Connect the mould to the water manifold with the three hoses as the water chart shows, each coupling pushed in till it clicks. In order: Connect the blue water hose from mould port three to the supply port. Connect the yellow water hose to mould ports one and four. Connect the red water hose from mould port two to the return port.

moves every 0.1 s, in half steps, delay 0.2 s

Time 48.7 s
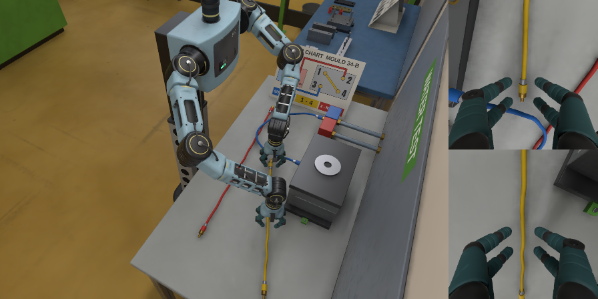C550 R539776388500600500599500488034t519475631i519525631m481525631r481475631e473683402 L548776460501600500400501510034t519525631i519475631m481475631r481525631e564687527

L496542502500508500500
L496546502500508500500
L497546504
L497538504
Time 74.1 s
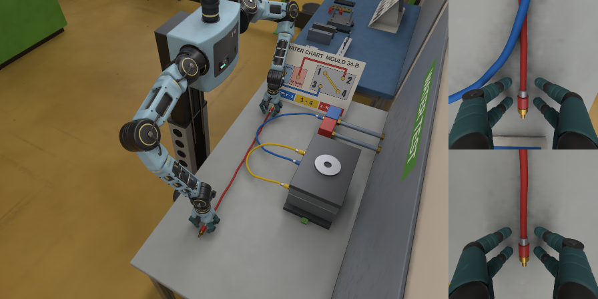C550 R476787391500600500589500455034t518474631i519525631m481525631r481475631e435668403 L557788553500600500411500545034t518525631i519475631m481475631r481525631e570681607

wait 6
R498500501
hold
hold
hold
Rt500504500i500495500m500495500r500505500 Lt500496500i500504500m500505500r500496500
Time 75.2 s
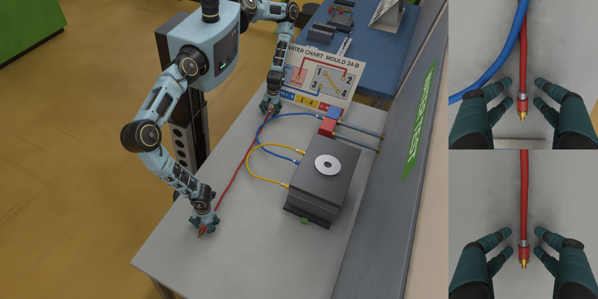C550 R476788391500600500589500455034t518474631i519525631m481525631r481475631e435669403 L557788553500600500411500545034t518525631i519475631m481475631r481525631e570681607

hold
Rt500504500i500495500r500505500 Lt500496500i500504500m500505500r500496500
Rt500504500i500495500m500495500r500505500 Lt500496500i500504500m500505500r500496500
Rt500504500i500495500r500505500 Lt500496500i500504500m500505500r500496500
Rt500504500i500495500m500496500r500505500 Lt500496500i500504500m500505500r500496500
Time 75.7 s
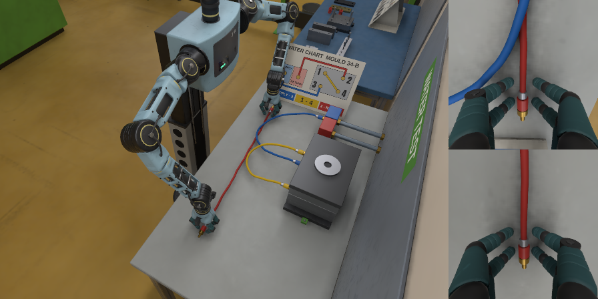C550 R476788391500600500589500455025t518479631i519520631m481521631r481480631e435669403 L557788553500600500411500545026t518521631i519479631m481480631r481521631e570681607

Rt500504500i500495500m500496500r500505500 Lt500496500i500504500m500505500r500496500
Rt500504500i500495500m500495500r500505500 L499500503t500496500i500504500m500505500r500496500
Rt500504500i500495500m500501500r500500499 Lt500496500i500504500m500499500r500501500
Rt500504501i500495500m500501500r500500499 Lt500496500i500504500m500499500r500501500
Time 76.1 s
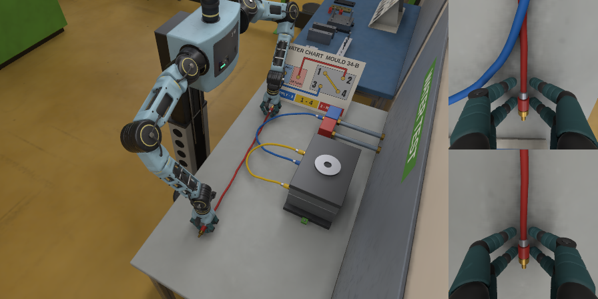C550 R476788391500600500589500455014t518484631i519514631m481517631r481484631e435669403 L557788553500600500411500545016t518516631i519483631m481484631r481517631e570681607

Rt500504501i500495500 Lt500496501i500504501
Rt500505500i500494500 Lt500496500i500504500
Rt500507499i500493499 Lt500495500i500505500
Rt500508497i500488495m500490497r500509497 Lt500494500i500506500
